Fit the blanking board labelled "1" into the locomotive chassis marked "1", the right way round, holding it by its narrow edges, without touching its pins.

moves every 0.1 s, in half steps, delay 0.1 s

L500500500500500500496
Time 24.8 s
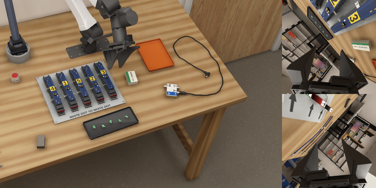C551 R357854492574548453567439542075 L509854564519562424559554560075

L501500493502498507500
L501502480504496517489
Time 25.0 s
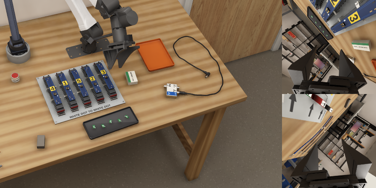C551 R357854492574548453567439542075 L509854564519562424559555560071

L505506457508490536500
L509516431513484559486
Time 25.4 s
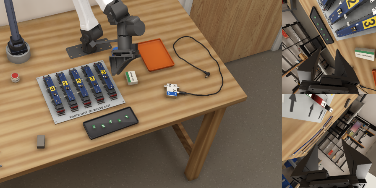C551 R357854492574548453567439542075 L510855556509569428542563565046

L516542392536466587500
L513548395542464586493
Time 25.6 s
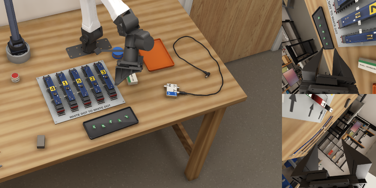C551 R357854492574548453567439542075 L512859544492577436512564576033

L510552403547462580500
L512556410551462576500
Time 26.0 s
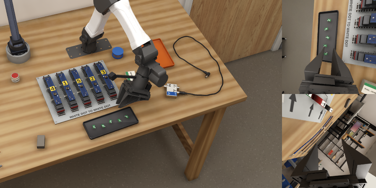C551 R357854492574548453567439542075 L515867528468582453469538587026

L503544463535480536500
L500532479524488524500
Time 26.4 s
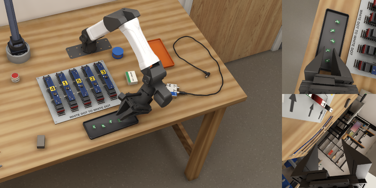C551 R357854492574548453567439542075 L515876519451581468450505587026

hold
hold
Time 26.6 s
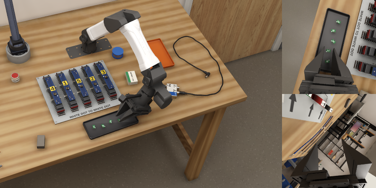C551 R357854492574548453567439542075 L515877519451581468450503586026

hold
L500500500
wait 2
L503502503499498504500
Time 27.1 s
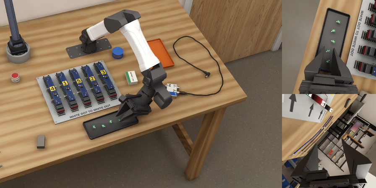C551 R357854492574548453567439542075 L515877519451581468450503586026

L506506505498496506500
L505510504498496506500
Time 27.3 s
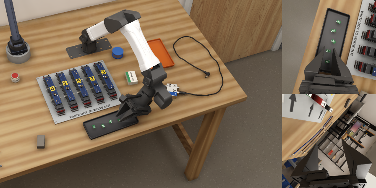C551 R357854492574548453567439542075 L516877519450581468449503586026

L504514501
L503514500
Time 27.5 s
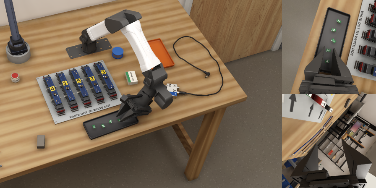C551 R357854492574548453567439542075 L516878520450579466448503585026

hold
L498504499
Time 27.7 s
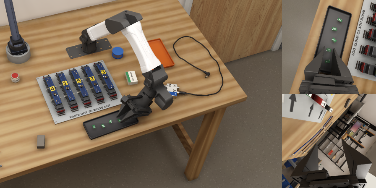C551 R357854492574548453567439542075 L517879520449579466447503585026

hold
hold
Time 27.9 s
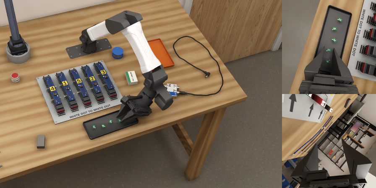C551 R357854492574548453567439542075 L517880519450579466447503585026

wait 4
L496502499
L491504498
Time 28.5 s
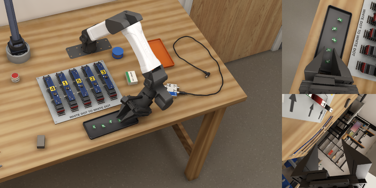C551 R357854492574548453567439542075 L516880519450579466448503585026

L493504499499500502500
hold
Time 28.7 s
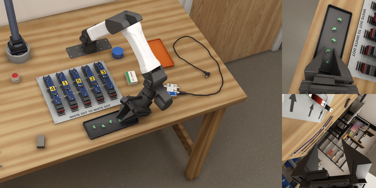C551 R357854492574548453567439542075 L516880519449579466448503585026

hold
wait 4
L501494498498500499500
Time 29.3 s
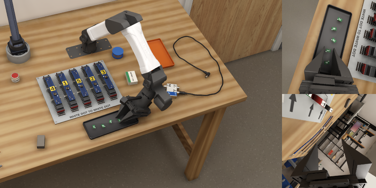C551 R357854492574548453567439542075 L515881520449579466448502585026

L504492498497500497500
L504494498
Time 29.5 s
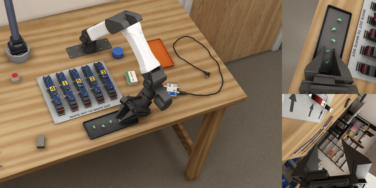C551 R357854492574548453567439542075 L516880520449579466447503585026

hold
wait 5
L501498498498502499474
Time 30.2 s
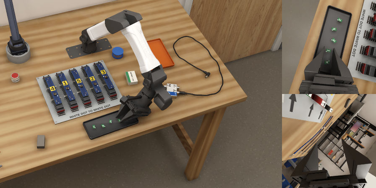C551 R357854492574548453567439542075 L516880519450579466447504585026

hold
hold
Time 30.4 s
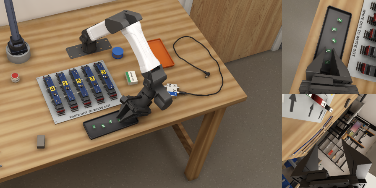C551 R357854492574548453567439542075 L516880519450579466448504585011

hold
hold
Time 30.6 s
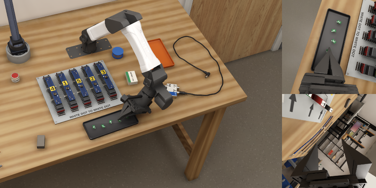C551 R357854492574548453567439542075 L516878519449578464448505585000

hold
hold
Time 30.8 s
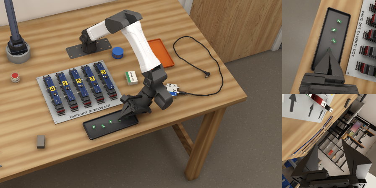C551 R357854492574548453567439542075 L516879519449578465448505585000

L500502503501500498526
L500496503501498498500
L502496501501492498500
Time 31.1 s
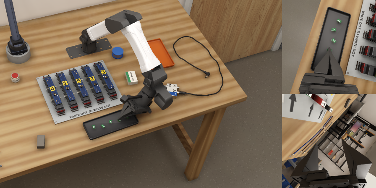C551 R357854492574548453567439542075 L516879519449579465448504585004

L500498500501488498500
L499500502501490498500
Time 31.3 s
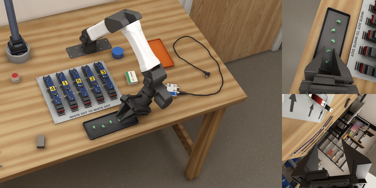C551 R357854492574548453567439542075 L516878519450579464446504584026

hold
hold
